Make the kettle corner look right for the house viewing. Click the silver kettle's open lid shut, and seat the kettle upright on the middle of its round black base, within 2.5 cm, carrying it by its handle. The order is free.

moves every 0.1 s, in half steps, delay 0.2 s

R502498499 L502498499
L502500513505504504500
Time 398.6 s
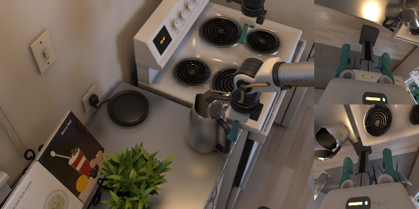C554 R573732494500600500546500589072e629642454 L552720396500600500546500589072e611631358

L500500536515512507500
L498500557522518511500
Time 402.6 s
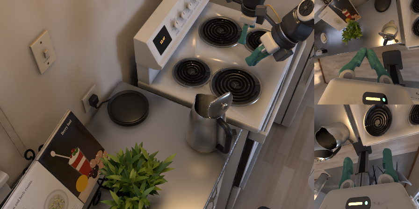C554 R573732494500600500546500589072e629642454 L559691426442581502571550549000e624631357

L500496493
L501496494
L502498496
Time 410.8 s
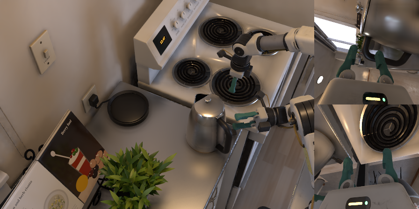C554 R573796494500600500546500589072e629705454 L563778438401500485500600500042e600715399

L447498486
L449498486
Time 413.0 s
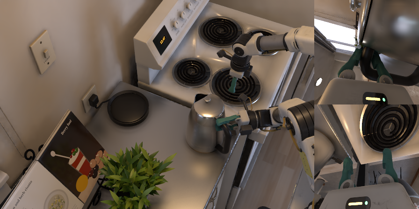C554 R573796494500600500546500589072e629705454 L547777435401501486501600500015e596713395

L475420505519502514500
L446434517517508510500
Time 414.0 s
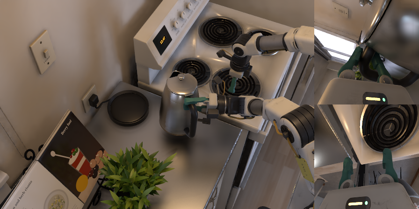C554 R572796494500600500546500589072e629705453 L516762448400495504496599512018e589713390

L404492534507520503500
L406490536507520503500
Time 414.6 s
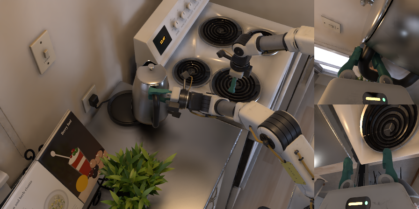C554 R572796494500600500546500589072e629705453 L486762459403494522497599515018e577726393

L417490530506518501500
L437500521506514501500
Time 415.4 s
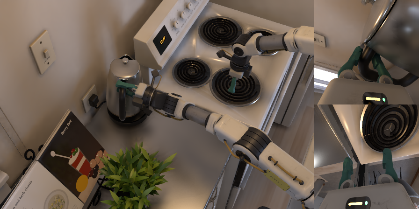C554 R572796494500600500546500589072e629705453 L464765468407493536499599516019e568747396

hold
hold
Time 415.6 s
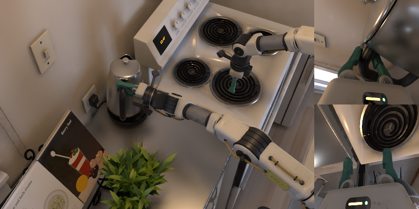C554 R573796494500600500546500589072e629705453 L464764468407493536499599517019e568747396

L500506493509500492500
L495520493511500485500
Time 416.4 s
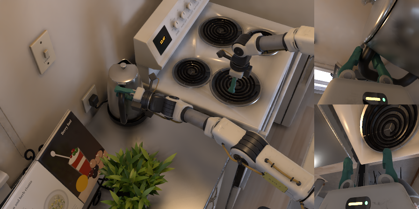C554 R572796494500600500546500589072e629705453 L462773468407500535506599516019e567753397

L506500498483500500500
L504498499493500500500
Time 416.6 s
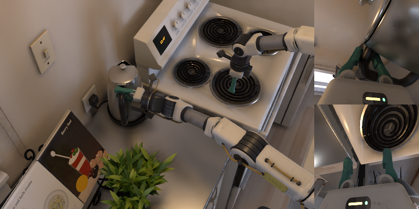C554 R573795494500600500546500589072e629705453 L462773468406503535506600507016e567752397

hold
hold
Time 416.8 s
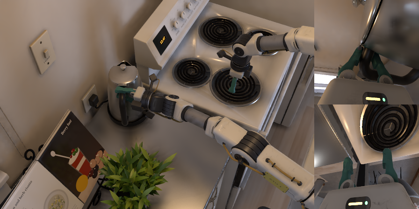C554 R573795494500600500546500589072e629705453 L462773468406505535506600502015e567753397

L505502497500500500527
hold
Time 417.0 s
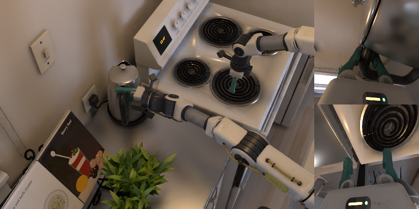C554 R573795494500600500546500589072e629705453 L462773468406505535506600502015e567753397

hold
L504502499
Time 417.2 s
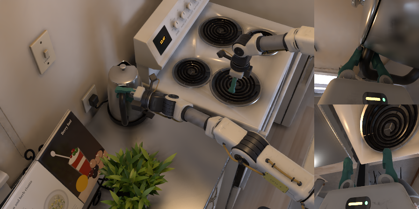C554 R573795494500600500546500589072e629705453 L462773468406505535506600501014e567753397

hold
hold
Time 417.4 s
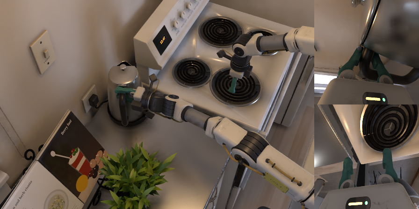C554 R573795494500600500546500589072e629705454 L462773468406505535506600502016e567753397

hold
hold
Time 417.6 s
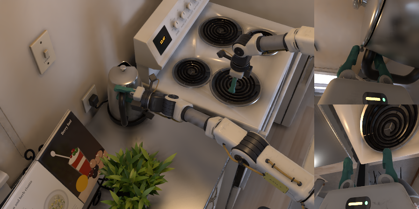C554 R573795494500600500546500589072e629705454 L462773468406504534505600502041e567754397

L511506502
L533504495
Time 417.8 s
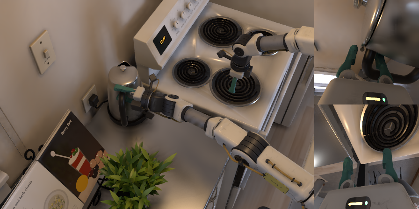C554 R573795494500600500546500589072e629705454 L462773468406504534505600502041e567754397

L560502485499502498503e514408485
L581496476e521396478
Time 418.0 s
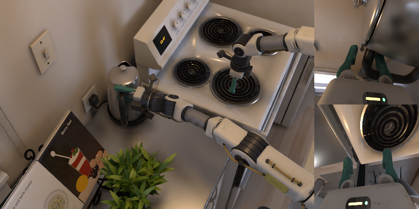C554 R572796494500600500546500589072e629705454 L463773467406504534505600501041e568750397

L587488467501500497515
L585478458
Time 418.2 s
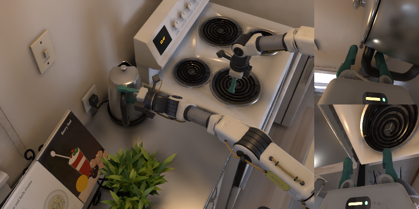C554 R572796494500600500546500589072e629705453 L469773466406505535505600501042e570739395

L584470452500500500508
L573470455500500500500
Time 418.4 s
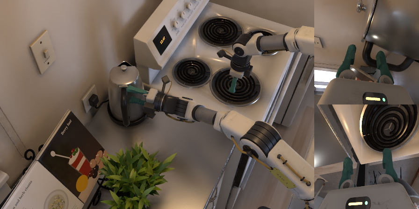C554 R573795494500600500546500589072e629705453 L477771463406505535506600501057e573729392

L559474462
L536486478
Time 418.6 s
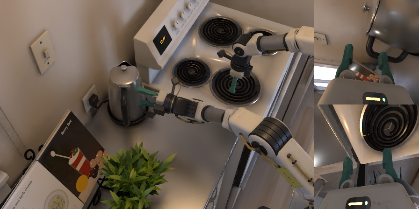C554 R573795494500600500546500589072e629705454 L485768459407504535505600501064e577721389

hold
hold
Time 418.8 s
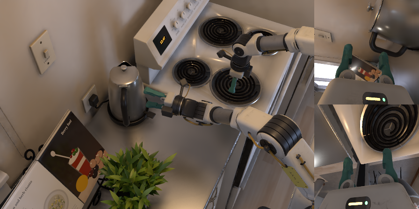C554 R573795494500600500546500589072e629705453 L490765456407504535505600502064e580717387

L502500496
hold
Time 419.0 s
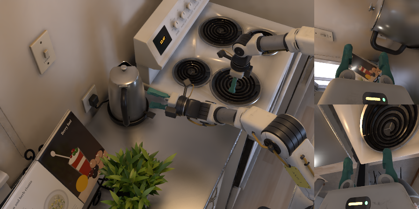C554 R573795494500600500546500589072e629706454 L491765455406505535506600502064e580717387

hold
hold
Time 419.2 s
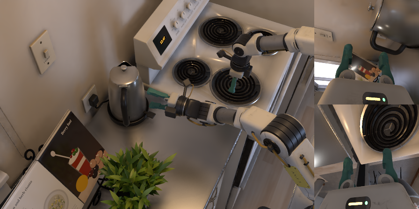C554 R572796494500600500546500589072e629705453 L491766455406505535506600501064e580717387

hold
hold
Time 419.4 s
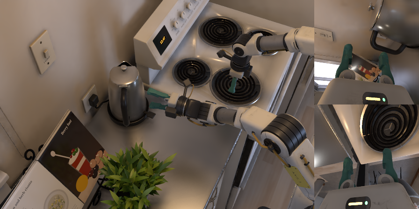C554 R573795494500600500546500589072e629705453 L491765455406505535506600501064e580717387

hold
hold
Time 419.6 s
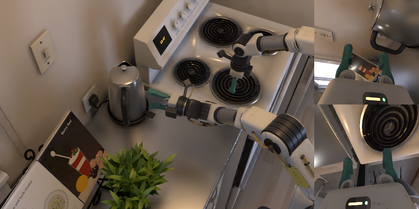C554 R573795494500600500546500589072e629705453 L491765455406505535506600501064e580717387

hold
hold
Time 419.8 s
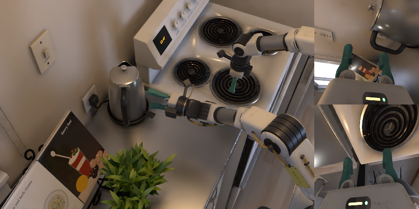C554 R573796494500600500546500589072e629705453 L491766455406505535506600501064e580717387

hold
hold
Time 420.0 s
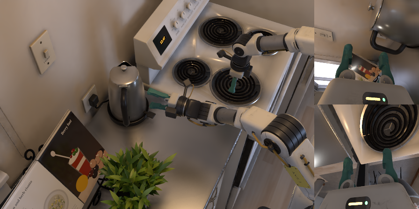C554 R573795494500600500546500589072e629705453 L491766455406505535506600501064e580717387

hold
hold
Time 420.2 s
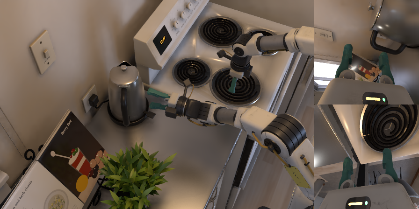C554 R573795494500600500546500589072e629705453 L491766455406505535506600501064e580717387

hold
hold
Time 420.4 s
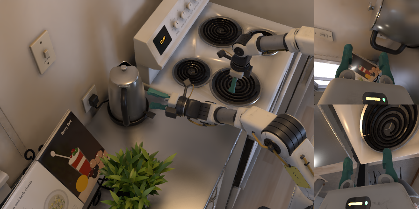C554 R573795494500600500546500589072e629705453 L491766455406505535506600501064e580717387

done
